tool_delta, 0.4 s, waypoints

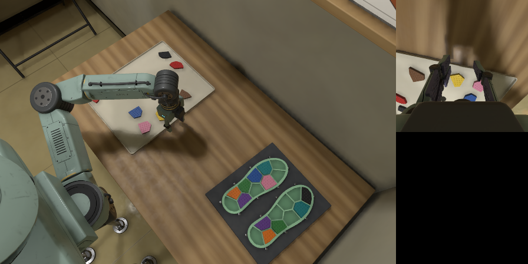R -92 898 436, 0 100 0, -57 0 -82, 50. Base. Camera 962, 0 91 40, 100 0 0

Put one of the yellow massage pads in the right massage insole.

R429487517500500468500 B500500500
